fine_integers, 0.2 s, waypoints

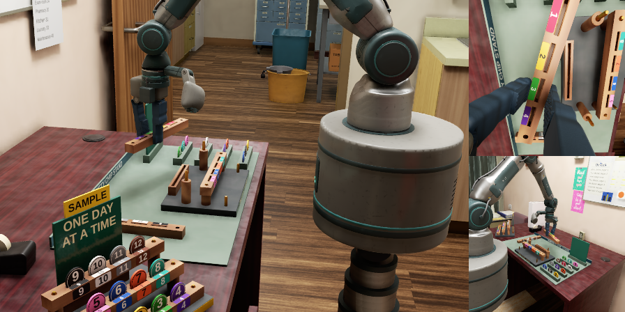R 553 161 145, 0 0 -100, -99 17 0, 26. Base. Camera -34 1436 616, 27 -90 -35, -95 -30 3
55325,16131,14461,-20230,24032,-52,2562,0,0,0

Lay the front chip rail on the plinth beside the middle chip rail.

53704,16089,14558,-16557,26708,-40,0,4,-17,-1
